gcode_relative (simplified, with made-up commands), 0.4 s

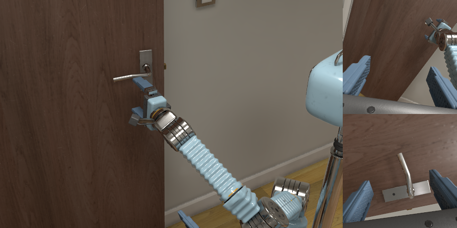R 552 -137 1010, 75 -66 1, -5 -5 100, 94. L 336 287 943, 73 -68 -7, -64 -71 29, 94. Camera 108 1007 1783, 23 -79 -57, -96 -29 1

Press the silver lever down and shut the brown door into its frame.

T1 G91 G1 X9.6 Y-8.5 Z1.8 A-1.2 B0.4 C0.0 S94.0
